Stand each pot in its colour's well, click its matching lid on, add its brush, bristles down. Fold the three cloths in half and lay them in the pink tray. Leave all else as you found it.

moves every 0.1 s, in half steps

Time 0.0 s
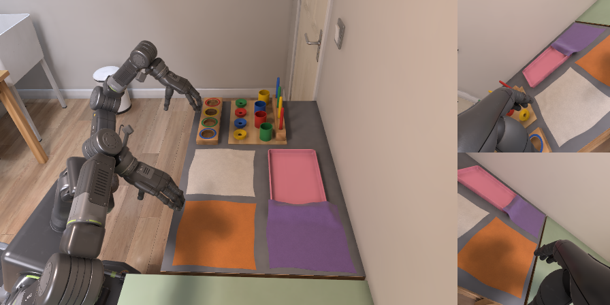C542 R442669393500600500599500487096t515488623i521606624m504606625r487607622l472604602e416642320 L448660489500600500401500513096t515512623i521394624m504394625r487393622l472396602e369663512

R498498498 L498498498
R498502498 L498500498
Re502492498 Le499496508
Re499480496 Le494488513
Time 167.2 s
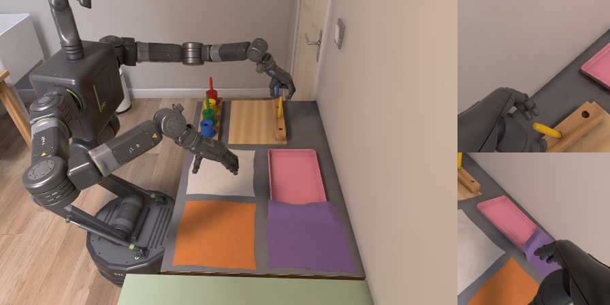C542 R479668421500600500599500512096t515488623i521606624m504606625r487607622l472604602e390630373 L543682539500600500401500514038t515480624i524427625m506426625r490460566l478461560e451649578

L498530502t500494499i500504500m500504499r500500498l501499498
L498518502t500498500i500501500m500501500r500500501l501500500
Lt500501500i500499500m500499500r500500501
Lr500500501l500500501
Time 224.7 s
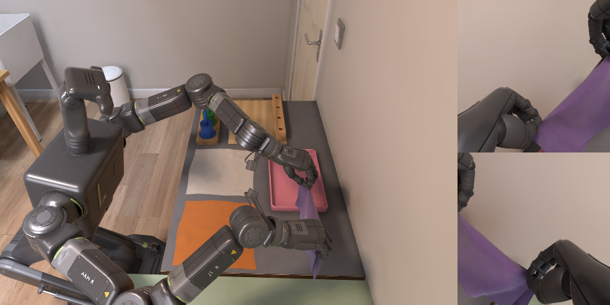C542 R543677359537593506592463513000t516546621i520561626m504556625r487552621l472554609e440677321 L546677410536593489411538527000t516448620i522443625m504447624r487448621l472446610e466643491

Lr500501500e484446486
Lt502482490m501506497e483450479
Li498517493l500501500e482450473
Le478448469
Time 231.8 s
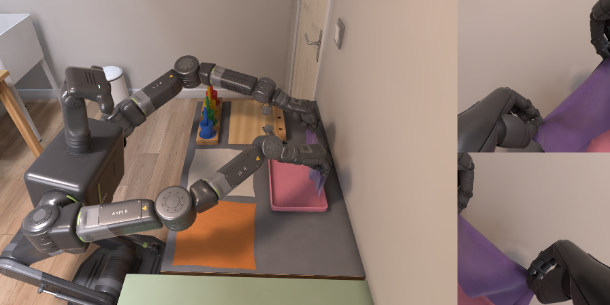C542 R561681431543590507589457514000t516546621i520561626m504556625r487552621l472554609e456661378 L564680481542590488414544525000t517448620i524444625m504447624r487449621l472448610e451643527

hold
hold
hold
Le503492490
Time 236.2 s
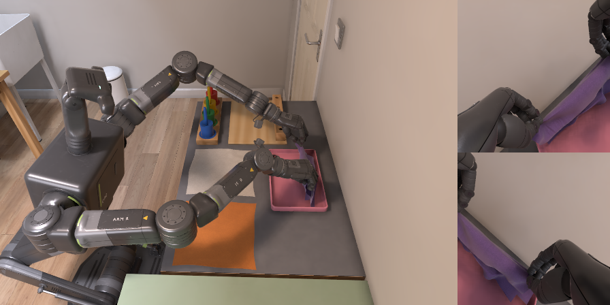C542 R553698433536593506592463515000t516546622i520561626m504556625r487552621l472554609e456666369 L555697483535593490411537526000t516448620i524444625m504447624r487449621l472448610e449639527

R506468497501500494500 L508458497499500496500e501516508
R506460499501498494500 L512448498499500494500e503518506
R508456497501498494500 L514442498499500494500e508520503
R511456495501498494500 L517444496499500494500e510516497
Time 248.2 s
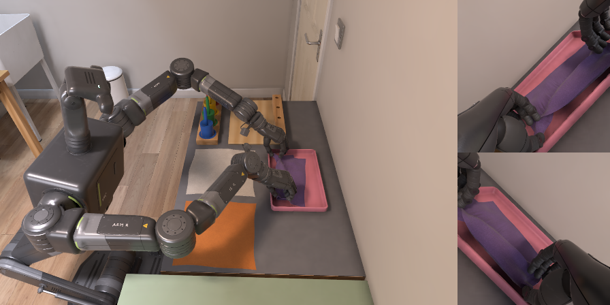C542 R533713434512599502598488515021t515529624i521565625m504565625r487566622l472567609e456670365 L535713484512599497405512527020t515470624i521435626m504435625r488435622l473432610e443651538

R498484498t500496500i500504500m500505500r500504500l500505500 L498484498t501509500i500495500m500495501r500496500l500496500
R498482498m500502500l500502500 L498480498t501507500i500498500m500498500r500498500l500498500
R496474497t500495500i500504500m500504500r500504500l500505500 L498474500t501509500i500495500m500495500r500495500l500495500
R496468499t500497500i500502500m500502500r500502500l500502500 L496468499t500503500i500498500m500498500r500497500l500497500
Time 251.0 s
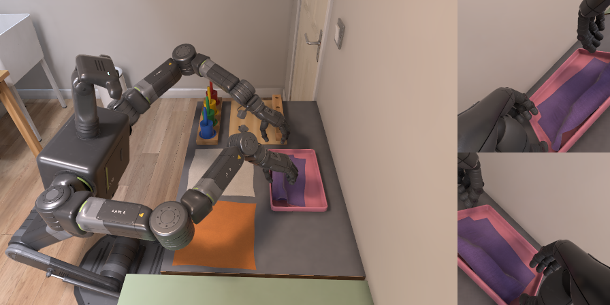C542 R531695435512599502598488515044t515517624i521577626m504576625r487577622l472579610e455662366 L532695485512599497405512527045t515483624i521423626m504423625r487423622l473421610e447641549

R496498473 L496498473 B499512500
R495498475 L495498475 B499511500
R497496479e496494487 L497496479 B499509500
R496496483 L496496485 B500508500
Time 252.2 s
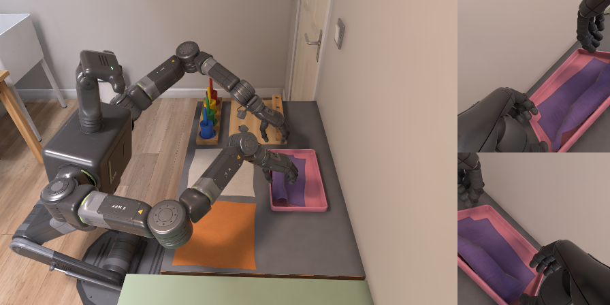C542 R531695435512599502598488515044t515517624i521577626m504576625r487577622l472579610e454662366 L532695485512599497405512527045t515483624i521423626m504423625r487423622l473421610e450640552

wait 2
Lt500502500i500497500m500499500
Lt500510501i501489501m500493501r500508498l500503499
Lt500520501i501480501m501482501r501527482l503522494
Lt500522499i502480499m502475500r502534462l506538475
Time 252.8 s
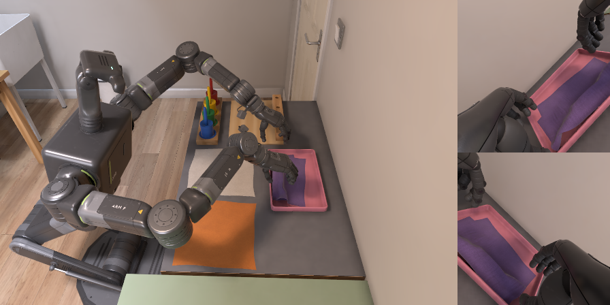C542 R531695435512599502598488515044t515517624i521577626m504576625r487577622l472579610e454662366 L532695485512599497405512527074t515498626i522406627m504411627r488444610l475437606e450640552

Lt500519498i502484498m502479499r502525452l506533458
Li501491498r501509465l503516462
Lm501495499r501501484l500501477
Lr500500495l500500493
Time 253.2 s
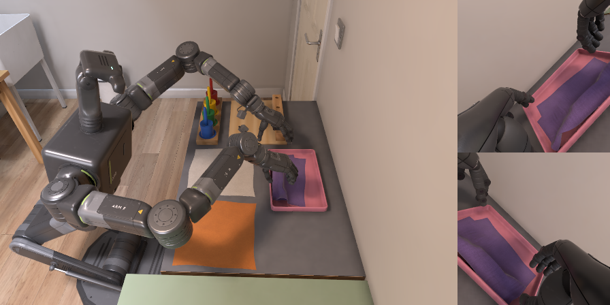C542 R531695435512599502598488515044t515517624i521577626m504576625r487577622l472579610e454662366 L532695485512599497405512527096t515511623i524394624m506394625r490460568l479461564e450640552

hold
Rt500498501i500503501m500501501 Lr500500499l501500498
Rt500490501i501512501m501508501r500492498l501497499
Rt500480501i502520501m501518501r501475483l503479494
Rt500475499i502520499m502524500r503464459l506464477 Ll500500499
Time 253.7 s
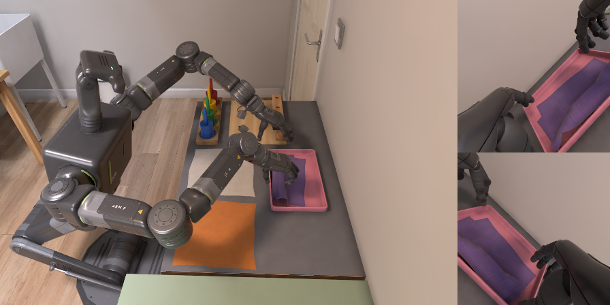C542 R531695435512599502598488515075t515502626i522594627m505590627r488557611l475564606e454662366 L532695485512599497405512527096t515512623i524394624m507393625r490460566l479461560e450640552

Rt500481497i502516497m502521499r503475452l505466457
Rr502491465l502483460
Rl500497478
Rr500500495l501500494
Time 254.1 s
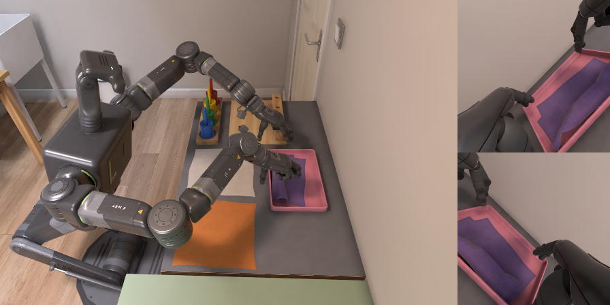C542 R531695435512599502598488515096t515488623i524605624m506606626r490540568l478538563e454662366 L532695485512599497405512527096t515512623i524394624m507393625r490460566l479461560e450640552

Rl501501497
Rl501500498
hold
Rl500500499
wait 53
R505500497500502502500t500503501i500497501m500497500 L506500497500500502500t500497501i500503501m500504500
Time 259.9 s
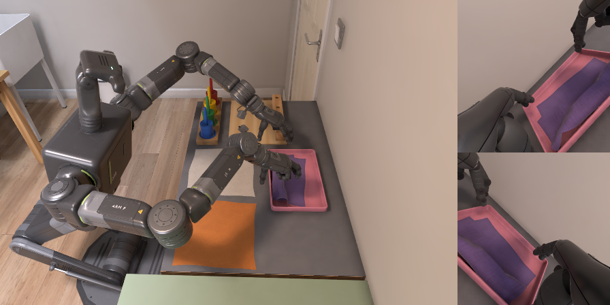C542 R531695435512599502598488515096t515488623i524605624m506606626r490540566l479539560e454662366 L532695485512599497405512527096t515512623i524395624m507394625r490460566l479461560e450640552

R509504493499504504500t500506502i500495501m500498500 L517504494502500502500t500494501m500503500
R513508492499504504500i500494501m500496500 L521506493501502504500t500494501i500504501m500505500
R513508492500504502500t500506501i500494500m500496500 L521508493501502504500t500494502m500502501
R513506494500506502500t500505500i500496500m500495500 L521506493501502504500t500484503i500507502m500508501r500500498l500499498
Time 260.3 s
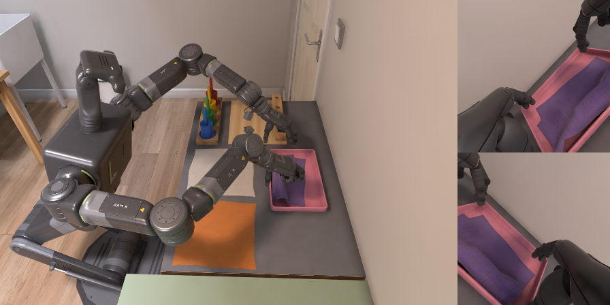C542 R534697433509600502599491512089t515495625i524597625m506601625r490540566l479539560e454662369 L537697483508600497405509528091t515505625i524399626m506399626r490460566l479461560e453641548

R511504493499506504500t500504500i500496500m500495500 L519506495t500496500i500503500m500505500r500499500l500499500
R511504491499504504500t500504500i500496500m500495500 L519506495502500502500t500501498i500503499r500500501
R513506492499504504500t500504500i500495500m500493500 L519504493501500504500t500503498i500505498m500504499r500500501l500500501
R513506492501504504500t500504500i500496500m500495500 L519504493t500499499i500505498m500505500
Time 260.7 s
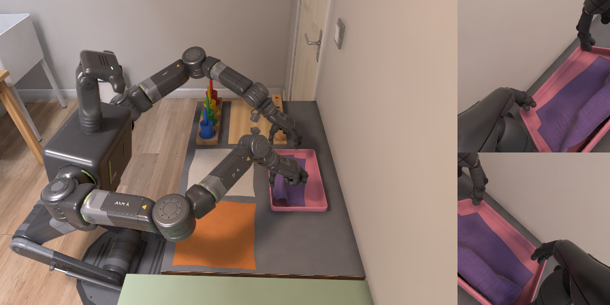C542 R537699432506600501599494509077t515501625i524592625m506593625r490540566l479539560e455663372 L542698482505600498404506529079t515500624i523407626m506405625r490460566l478460560e457642544

R511506491499504504500t500504500i500495500m500495500 L521506493502502502500t500495500i500508499m500507500
R511506491500506502500t500504500i500495500m500495500 L521506495501502504500t500495500m500505500
R513506494500506502500t500506500i500495500m500493500 L519506493t500495500i500506500m500505500
R513506494499506504500t500504500i500495500 L521504493502500502500t500495500i500506500m500505500
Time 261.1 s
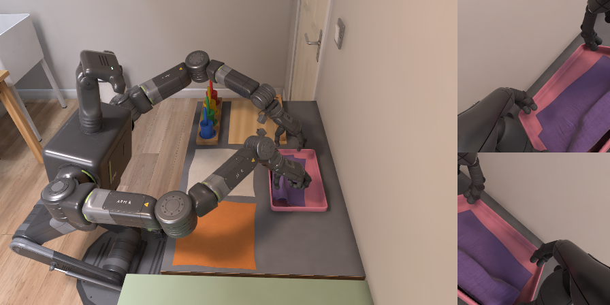C542 R540700431503600501600497505067t515505625i524587625m506588625r490540566l479539560e456663375 L546700482503600499405503530067t515495624i523414625m506412625r490460566l478460560e460644540

R511504493499504504500t500506500i500495500m500495500 L521506495502500502500t500493500i500506500m500507500e516504470
R511504491499504504500t500504500i500495500m500495500 L521506495501502504500t500495500i500505500m500505500
R513506492499504504500t500506500i500495500m500495500 L519504493501502504500t500494500i500505500m500505500
R513506492499504504500t500509500i500495500m500495500 L519506493i500505500m500505500
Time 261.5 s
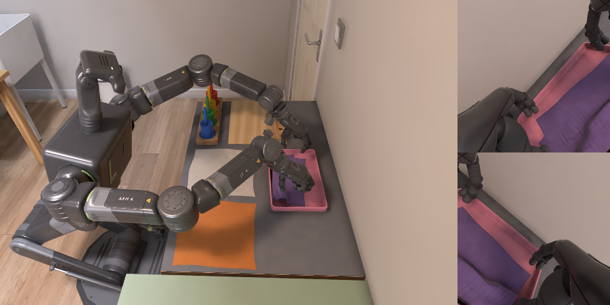C542 R543702429499600500600501502053t515512625i524579625m506580626r490540566l479539560e457663379 L551702480499600500405499531052t515487624i523422625m506419625r490460566l478460560e463646534

R511506493500504502500t500506500i500495500m500495500 L519506495502500502500t500494500i500505500m500505500
R509508493500504500500i500495500m500495500 L515508496t500496500i500504500m500505500
R507512495t500503500i500495500m500495500 L509514495t500494500i500504500m500505500
R505516497t500504500i500495500m500495500 L506514497t500496500i500504500m500505500
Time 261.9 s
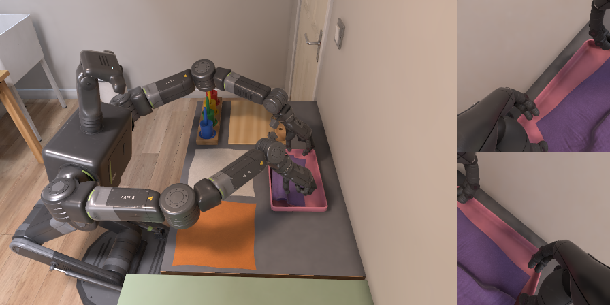C542 R546705428499600500600501500040t515518625i524573625m506574625r490540566l479539560e457664382 L555705480498600500405498531040t515481624i523427625m506426625r490460566l478460560e466649530

R505516497t500506500i500495500m500495500 L506514499t500494500i500504500m500505500
R507516495i500495500m500495500 L504514499t500496500i500504500m500505500
R507514495t500505500i500495500m500495500 L505514497t500494500i500504500m500505500
R505514497t500505500i500495500m500495500 L506514497i500504500m500505500
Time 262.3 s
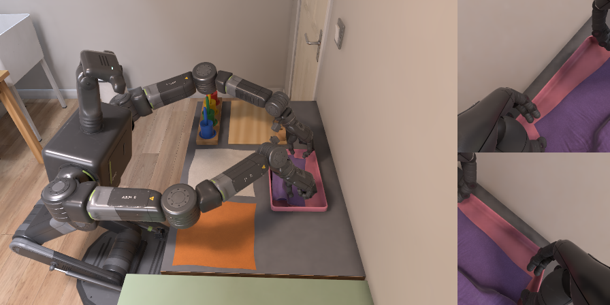C542 R548708428498600500600502500030t515523625i524568626m506569626r490540566l479539560e457666384 L556708480498600500405498531030t515476624i523432625m506431625r490460566l478460560e467651528

R505514497t500505500i500496500m500495500 L505516497t500496500i500504500m500505500
R502516498t500505500 L502516498t500496500i500504500
R498516498t500507498i500496499m500497499r500500499l500501499 L500514500t500495499i500502500m500502499
R496516497t500502500i500499500m500499500r499500500 L498516500t501487497i500506499m500506498r500500497l501500498
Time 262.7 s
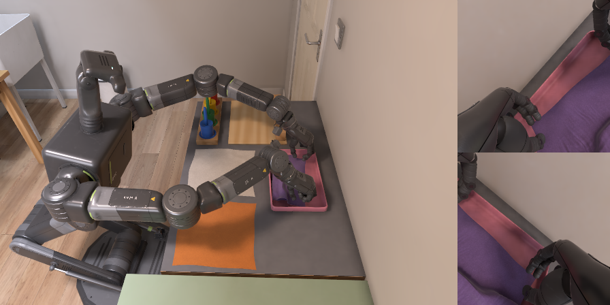C542 R549713428498600500600502500016t515531624i524562625m506563625r490540566l479539559e457668385 L558713480499600501405498531018t515470624i523436625m506437625r490460566l478460560e468654527

R496514497 L496514497t500499500i500501500m500501500r499500500l501500500
L496508497t500494498i500503499m500503499r500500499l500500499
Ri500501500l500500501 Lt499505501i500498500m500497501r500500502l500500501
Rr501500500 Li500498501r500500501
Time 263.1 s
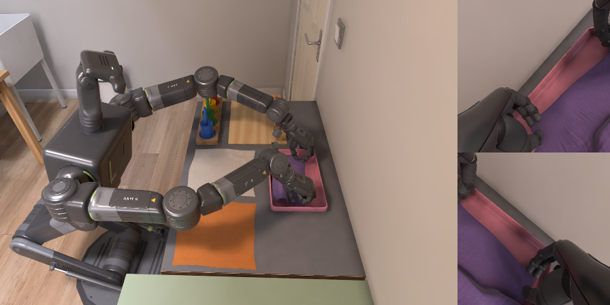C542 R549714428499600500600501500018t515530625i524563625m506563626r489540566l478540559e457669385 L558715479499600501405498531011t515465623i523439624m506439624r490460565l478460559e468655527

Lt500505502r500500501
hold
hold
R498506498 L496502499
R496512499 L496508499
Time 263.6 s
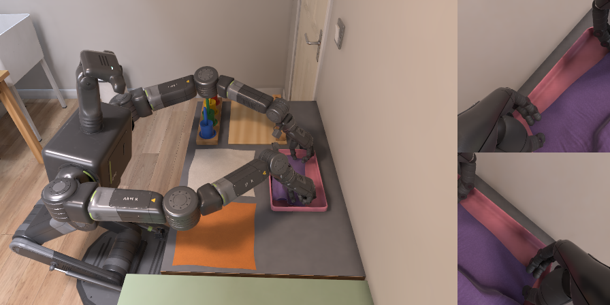C542 R549715428499600500600501500019t515530625i524564625m506563626r490540566l478539560e457670385 L557715479499600500405499531018t515470625i523437626m506437625r490460566l479461559e468655527

R496510499 L496510499
R496504497 L498504500
R496504497 L498504500
R498506498 L498506498
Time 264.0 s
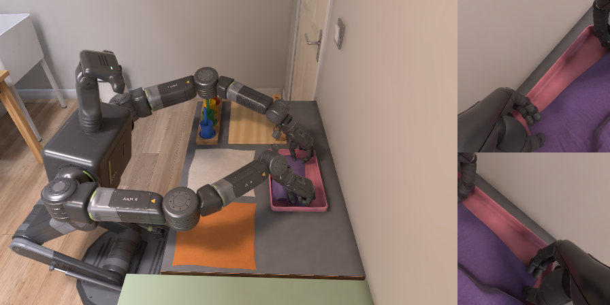C542 R549716428499600500600501500018t515530625i524563625m506563625r490540566l478539560e457671385 L557716479499600500405499531018t515470625i523437626m506437625r490460566l479461559e468656527

hold
Rm501501500 Li501499499
hold
R496506497
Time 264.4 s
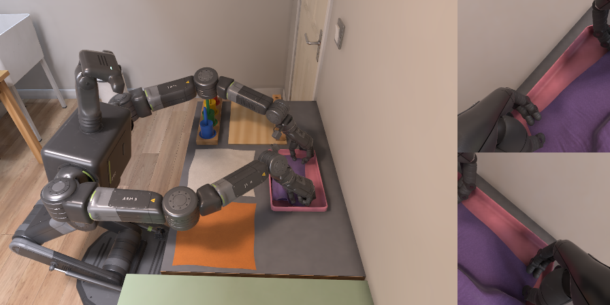C542 R549716428499600500600501500018t515530625i524563625m507563625r490540566l478539560e457671385 L557716479499600500405499531019t515470625i524436625m506437625r490460566l479461559e468656527

Rt500500499m500501500 Lt500499499
hold
Li499501501
R496504497500500498500 L498504500499500496500t500497500i499499501m500501500
R496502497499500494500t500503500i500499500m500499500l501500499e498500486 L496502499499500494500t501491499i499502500m500504499r500500498l500500498
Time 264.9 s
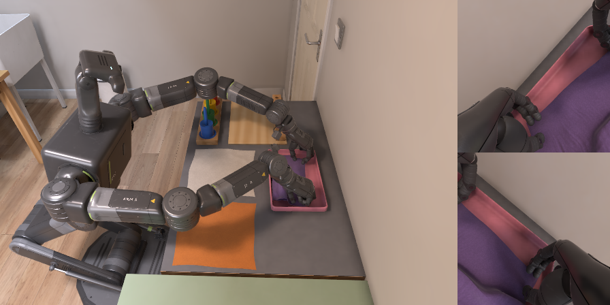C542 R549716428500600500600500500018t515530624i523563625m507564625r490540566l478539560e457671384 L557716479499600500405499531018t515470624i524437625m506437625r490460566l479461559e468656527

R496502497499500494500t501510498i499495499m499495499r500501498l501500498e498498488 Lt502484495i499505498m500507497r500500497
Rt502518494i499491497m499491496r500500497l501500497 Lt502481494i499509497m499509497r500500497l501500497
Rt502519493i499491497m499491496 Lt501489496i500506498m500506498r500500497
Rt501510496m500495498r500500497l500500497 L496498499t500498500i500502500m500502500r500500497l501499498
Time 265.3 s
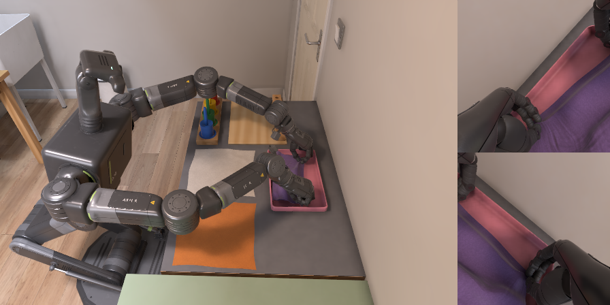C542 R549717428503600500600497500000t517546619i523556623m506556622r491540564l479540557e457671382 L558717479501600500405501531000t516456620i523441624m506444623r490460563l479460556e467656528

Rt500500501i500499500m500499501r500500497 Lt500501501i500501500m500500501r500500497l501500498
Rt499496502m500501501l500500498 Lt499503502i500500501r500500497l500500498
Rt499496502i500500501m500501501r499500497l500501498 Lt499504502m500499501l500500498
Rt499496502i500500501m500501501l500501498 Lt499504502r500499498
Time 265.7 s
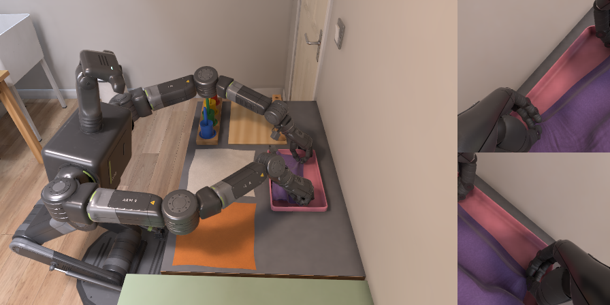C542 R549717428503600500600497500000t516544621i523556623m506555623r490540560l479540554e457670382 L557716479501600500405501531001t516458622i523441625m506443624r490460559l479460554e467655528

Rr500501497l500501498 Lt500502501m500500501r500498499l500499499
Rt500503500i500498500m500498500r500501498l500501498 Lm500501500l500499500
Rt501506498i500497499m500497499 Lt500499500i500501500r500499501l500500501
Rt501510496i499495498m500495498r500501499 Lt500495499i500504499m500503499
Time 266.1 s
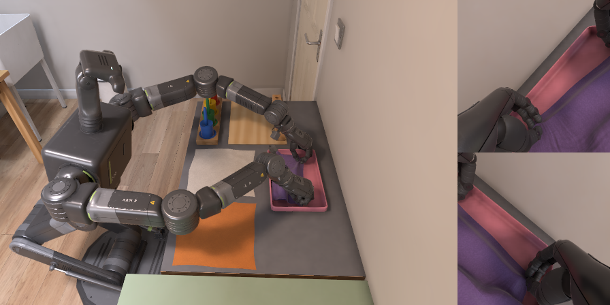C542 R549717428503600500600497500000t516543622i523555624m506555623r490541558l478541552e457670382 L557716479501600500405501531001t516459623i523441625m506443625r490458558l478459553e467655528

Rt501510496i499494498m500495498l500500499 Lt501491497i499506498m500505498r499500499l500500499
Rt501511496i499493498m500494498r500501499 Lt502485493i498509497m500508496r499499498
Rt502515493i498491497m500493497r499501499 Lt502482491i498510496m499510495l500499498
Rt503519490i497488495m499491495r499501499 Lt503477488i498513495m499512494r500499498
Rt503519490i497487495m499490495r500501499 Lt503477488m499512494
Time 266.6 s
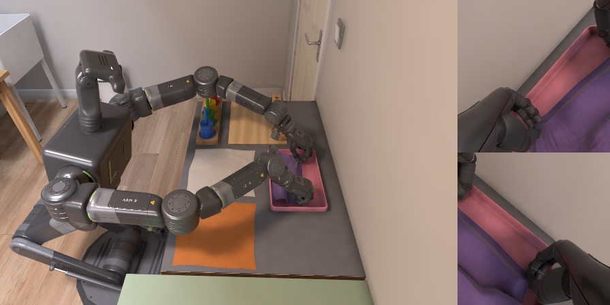C542 R549717428503600500600497500000t516548620i523554624m506551622r490542556l478541551e457670382 L557716479501600500405501531000t516456622i523444624m506446624r490457557l478459552e467655528

Lt503477488l500500499
Rt503518491 Li497513495m499512494
Rt503519490 Lt503477488
Ri497487494m500491495
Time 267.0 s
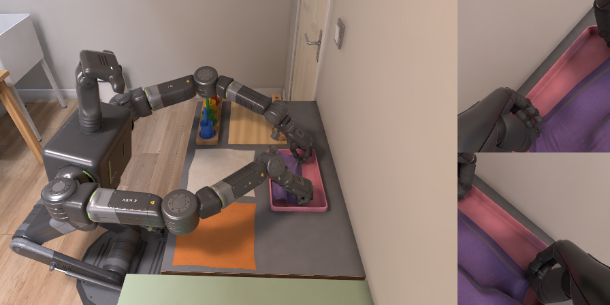C542 R549716428503600500600497500000t516549620i523553624m505550622r490543556l478541551e457670382 L557716479501600500405501531000t516455622i523444624m504448623r490457556l478459551e467656528

hold
Rt503519490i498486494
hold
Ri497486494
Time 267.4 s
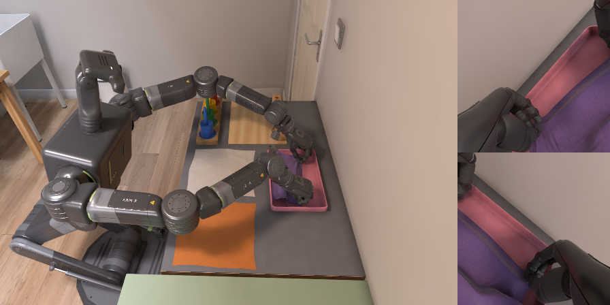C542 R549716428503600500600497500000t517549620i525552624m507550623r490543556l478541551e457670382 L557716479501600500405501531000t516455622i523444624m503448623r490457556l478459551e467656528

Rt502520490m498490495
R496500499 Lt503476488
R496496497i497485494 L498496500
R498494498t502521489m498489494 L498492498
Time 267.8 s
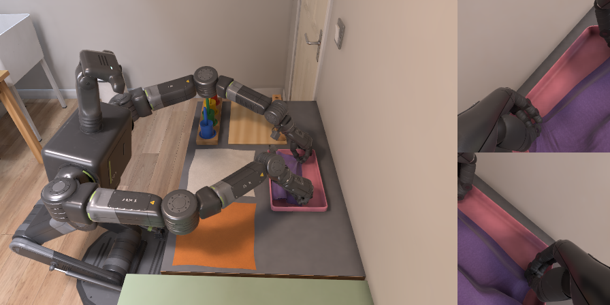C542 R548716428503600500600497500000t517549621i524554625m508550623r490543556l478541551e457670382 L557716480501600500405501531000t516455622i523443625m503448623r490457556l478459551e467656528

R498490498i496484493 L498490498i497514494
R496486499 L496486497m502511494e501492494
R494480499t504513492m501496498 L492480499e498488498
R492476499 L490474499i498515494e496486501
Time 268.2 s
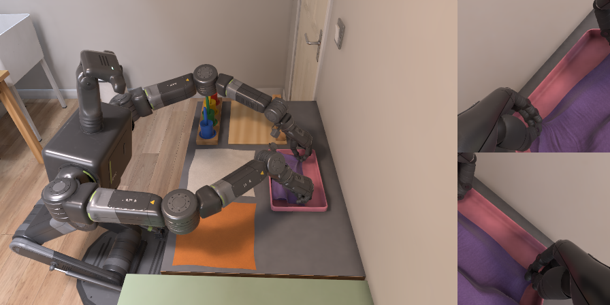C542 R548713428503600500600497500000t514557618i522550624m504543619r490543556l478541551e457669382 L557713479501600500405501531000t518455622i523442625m509448624r490457556l478459551e467653529

R492474501 L490474501t502476488i498516494
R492476501 L490476501t501476487
R494474499t504509495i498489496m501499500r499501499l500501499 L492474499t501475487m496512493
R492474499t502502498i500494498m501502502r499501498l500501498 L492474499
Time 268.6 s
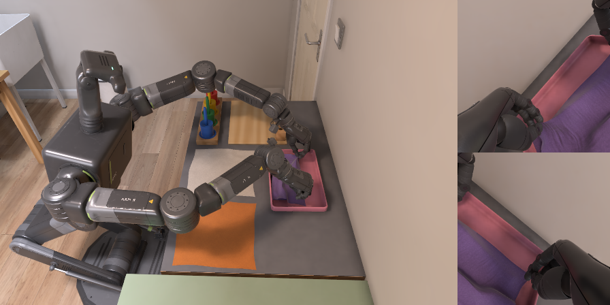C542 R547708428503600500600497500000t515556618i522550625m505542619r490543555l478542550e457667381 L556709480501600500405501531000t518454622i525443625m505449623r490457556l478459551e466650530

R492474499t501494501i502498500m502505503 L490474499i495516493m498512493
R492476499t498487504i502502502m501509506r500501498l500501499 L490476501m501510495
Rt497487504r500500502l501499502 L494484499
Rt497488503i501502501r500499504l501498503 Lt502477488
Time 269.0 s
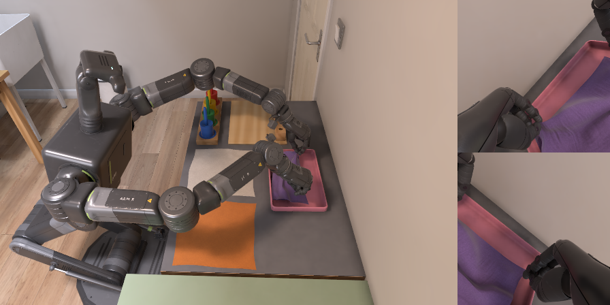C542 R546705428503600500600497500000t516553618i525552626m505541619r490544554l477543549e457665380 L554705480501600500405501531000t517453621i523442626m504451622r490457556l478459551e465648531

R498498498t496489502m500510506r500498505l501498504
Ri501502500l501499503
Rt496490503r500499502
Rt496490503l501500501
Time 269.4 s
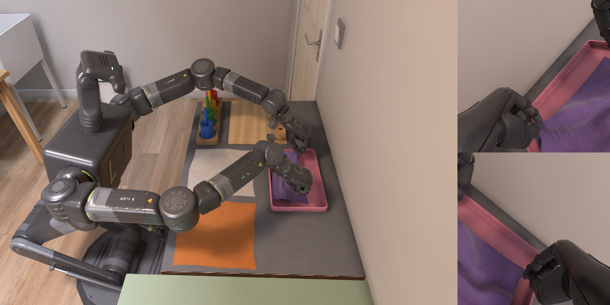C542 R547705428503600500600497500000t516551617i526551625m505540618r490541559l478540554e457665380 L554705480501600500405501531000t517452622i523442626m504450623r490457556l478459551e465649531

Rt495490503i501503501r500500501
R496498499t495485504i501501501m500510508r500499507l500499506 L496498499
Rt494485504
Rt495486503i499499500l500499504
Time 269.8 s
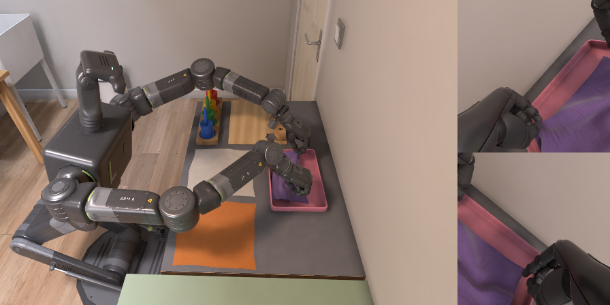C542 R546705428503600500600497500000t515542619i527554627m505547625r490540565l478539559e457665380 L554705480501600500405501531000t517452622i523442626m504450623r490457556l478459551e465648531

Rt496491501i499498499r500500501
Rt500495501i498498500m500501500
Rt501499501i500502501m500501500
Rt501492503i502514503m501509502r500500503l501500501
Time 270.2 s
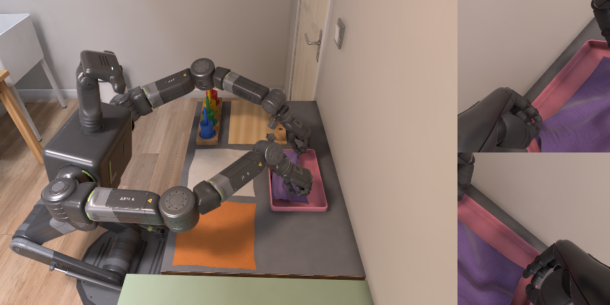C542 R546705428503600500600497500005t512533622i526554627m505551626r490540566l478539560e457665380 L554705480501600500405501531000t517452622i523442626m504450623r490457556l478459551e465648531

Rt501476504i501532503m501527504r499502526l501498514
Rt501460501i498540499m499544501r497528551l499510538
Rt502466499i496534497m498542498r496553550l494540546
Ri497520497m498525497r499562526l490562527
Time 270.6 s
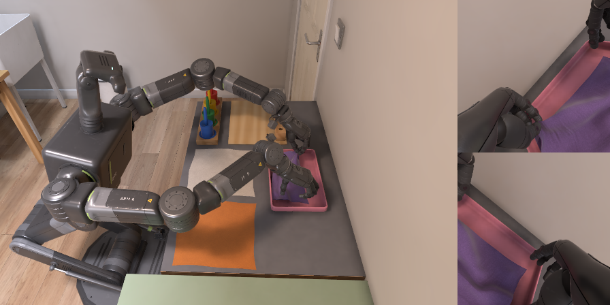C542 R546705428503600500600497500081t514497624i525593628m505593629r487565618l477550600e457665380 L554705480501600500405501531000t517452622i523442626m504450623r490457556l478459551e465648531

Rt501491498i496513496m499511497r500540504l492550505
Rt500495499m500506498r501516498l499525494
Rt501497500i498505498r500506499l502508496
hold
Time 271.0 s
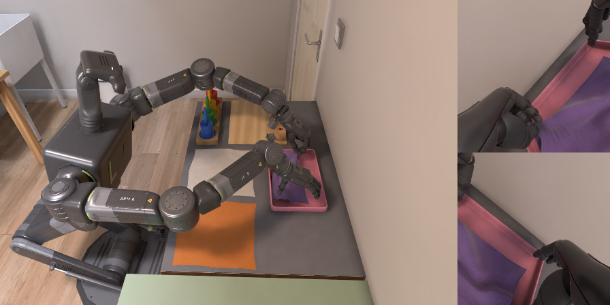C542 R546705428503600500600497500096t515487623i521602625m504606626r487606622l472601603e457665380 L554705480501600500405501531000t517452622i523442626m504450623r490457556l478459551e465648531

hold
hold
R498500500t500502501i500501500r500497500l500501500
R500500502500498500500t500509503i500498501m500498500r500494500l500499501
R502502502t500505501i500499500m500495500r500496500
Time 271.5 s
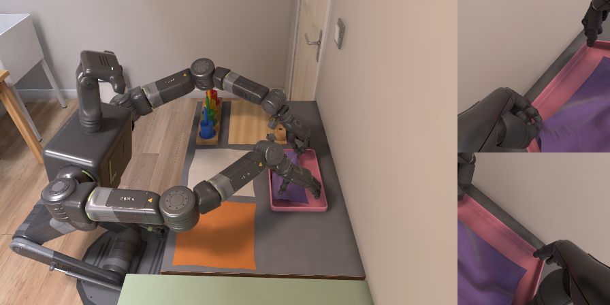C542 R547705429503600500600497501095t516493624i521601626m504605626r487602622l472602604e457665381 L554705480501600500405501531000t517452622i523442626m504450623r490457556l478459551e465648531

R502500502t499505501i500498500r500496500l500499501
R499500504500498500500t499502500i500500499m500496500r500496500
R499500504t500504500m500496500r500496500l500498501
R500502502502498500500m500496500r500496500
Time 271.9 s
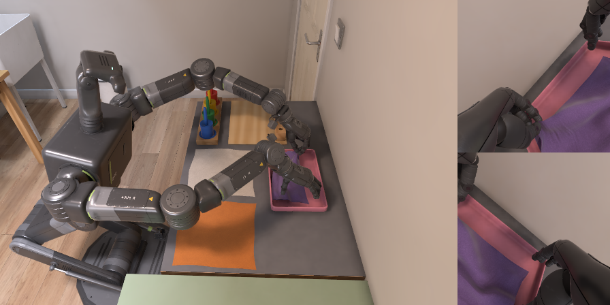C542 R547706430502600500600498501086t515496625i521595627m504600626r487598622l472601604e457665382 L554705480501600500405501531000t517452622i523442626m504450623r490457556l478459551e465648531

R500500502t500503500i500501498m500496500r500496500l500495502
R502500502500498500500t500503500i500509498m500496500r500496500l500494503
R502500502t500503500m500495500r500496500
R500500502500498500500t500503500m500495500r500496500l500495502
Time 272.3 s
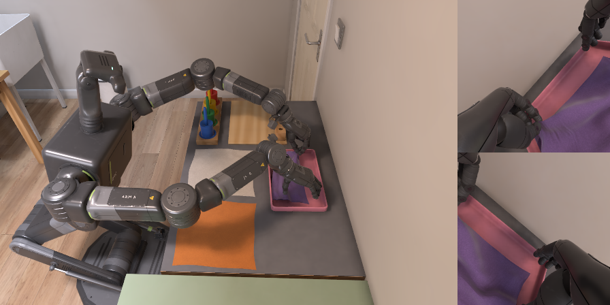C542 R548707430502600500600498503082t515501625i521603625m504593626r487593622l472594608e457666384 L554705480501600500405501531000t517452622i523442626m504450623r490457556l478459551e465648531

R500500502t500503500m500495500r500496500
R502500502500498500500t500503500m500495500r500496500l500496501
R502500502t500505500m500495500r500496500l500494501
R500500502500498500500t500503500m500495500r500495500
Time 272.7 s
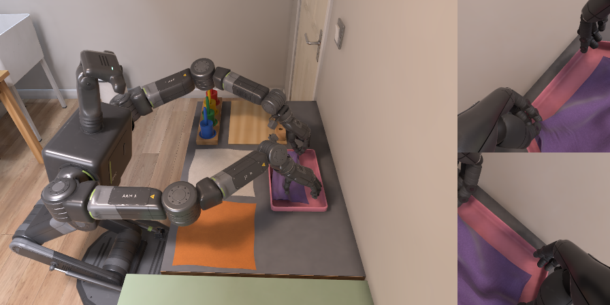C542 R549707431502600500600498504074t515505625i521602625m504587626r488588622l472587609e458666386 L554705480501600500405501531000t517452622i523442626m504450623r490457556l478459551e465648531

R500500502t500505500m500495500r500495500l500495500
R500500502t500503500m500495500r500495500
R499500504500498500500t500505500m500495500r500495500l500495500
R500502502t500508500m500495500r500495500
